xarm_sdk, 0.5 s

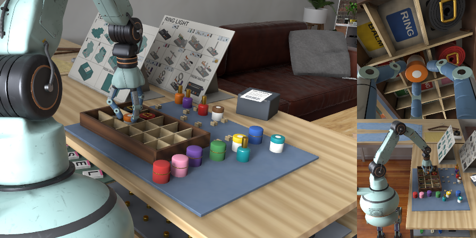R 207 -415 61, -4 -6 -100, -67 -74 7, 41, tips 0 -28 146, 25 14 146, -24 14 146. Base. Camera -789 271 518, 70 -62 -36, -64 -76 6
arm.set_servo_cartesian([206.7, -414.8, 60.6, 176.1, -0.4, -42.4])
arm.set_gripper_position(243)
arm.move_thumb(0.0, -28.2, 145.9)
arm.move_index(24.9, 14.4, 145.8)
arm.move_middle(-24.2, 14.1, 146.1)
base.move(0.0, 0.0, 0.0)

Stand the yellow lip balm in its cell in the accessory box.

arm.set_servo_cartesian([181.5, -430.7, 91.9, 176.3, -0.4, -42.2])
arm.set_gripper_position(299)
arm.move_thumb(0.0, -33.6, 146.9)
arm.move_index(29.0, 16.4, 146.9)
arm.move_middle(-28.5, 16.3, 147.1)
base.move(0.0, -0.1, 0.0)
